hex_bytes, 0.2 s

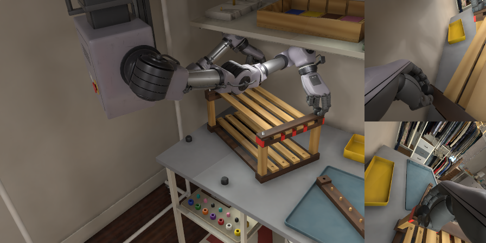R 434 693 1088, 1 100 0, 29 0 -96, 25, tips 15 28 124, 22 68 125, 5 68 125, -11 40 65, -27 38 59. L 268 693 1447, 0 100 0, -100 0 4, 25, tips 15 -27 124, 22 -67 126, 5 -67 126, -11 -40 66, -27 -37 60. Base. Camera 924, -6 54 84, 99 11 0

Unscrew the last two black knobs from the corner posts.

8027F98097FB805707EBA8028367F37FA7DC7FF8007DD7F88008017EF8008007F48057FE804800801702ECA80D7557CD7F08547DF8008497DA8018007DD8037FF7D9800800800
